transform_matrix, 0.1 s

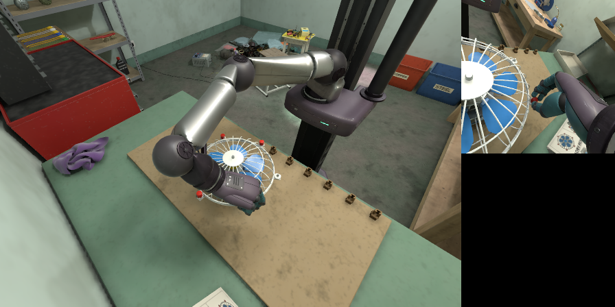R 601 104 147, -7 7 -99, -64 76 10, 7, tips 14 37 124, 24 59 126, 5 58 126, -10 43 56, -22 42 51. Base. Camera 795 263 626, -45 -48 -76, -70 71 -3
matrix: -0.766 -0.639 -0.074 0.601 -0.643 0.763 0.068 0.104 0.013 0.100 -0.995 0.147; gripper: 0.007; thumb: 0.014 0.037 0.124; index: 0.024 0.059 0.126; middle: 0.005 0.058 0.126; ring: -0.010 0.043 0.056; little: -0.022 0.042 0.051
base: 0.000 0.000 0.000

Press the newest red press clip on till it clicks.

matrix: -0.766 -0.638 -0.075 0.601 -0.643 0.763 0.068 0.104 0.013 0.100 -0.995 0.149; gripper: 0.015; thumb: 0.014 0.031 0.123; index: 0.024 0.064 0.125; middle: 0.005 0.064 0.125; little: -0.021 0.041 0.052
